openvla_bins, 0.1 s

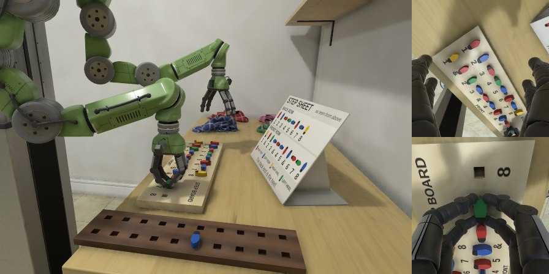R -107 130 762, -2 96 27, -99 -6 16, 4, tips 19 -10 146, 18 11 146, -18 11 146, -18 -11 146. L 51 -114 1125, -1 96 26, 74 19 -65, 126, tips 18 74 147, 18 -74 147, -18 -74 147, -18 74 147. Base. Camera 379, 1 -96 -27

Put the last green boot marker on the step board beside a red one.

128 130 128 128 128 128 0 128 128 128 128 128 128 128 128 128 128 128 128 128 128 128 128 128 128 255 128 128 128 128 128 128 128 128 128 128 128 128 128 128 128
